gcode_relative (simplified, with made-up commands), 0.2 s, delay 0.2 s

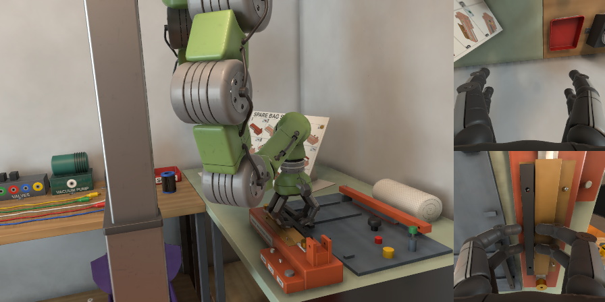R 282 10 54, 0 1 -100, -100 2 0, 19, tips 19 -18 130, 18 17 129, -18 17 130, -18 -18 131. L 184 770 329, 5 25 -97, -99 12 -2, 126, tips 18 74 147, 18 -74 147, -18 -74 147, -18 74 147. Base. Camera -116 -852 472, 25 94 -22, 96 -27 -6

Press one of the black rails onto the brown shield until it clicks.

T1 G91 G1 X0.5 Y0.6 Z6.9 A-0.5 B0.0 C0.0 S21.6
